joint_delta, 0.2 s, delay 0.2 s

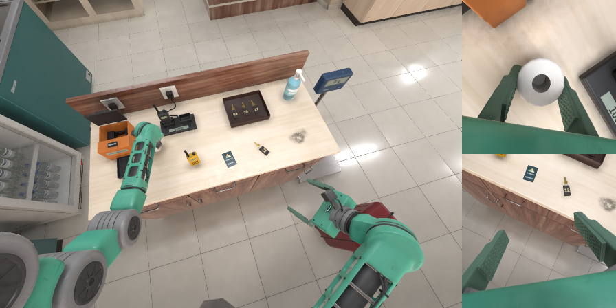R joints 2 -28 62 73 78 -116 131, 457 -98 294, 16 62 -77, 98 0 20, 104. L joints 42 -11 30 60 4 -78 81, 303 604 27, -3 36 -93, 100 10 1, 52. Torso joints 561. Base. Camera 245 35 879, 30 23 -93, 61 -79 0

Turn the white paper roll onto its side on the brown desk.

L558475537522661447512491 B500500500
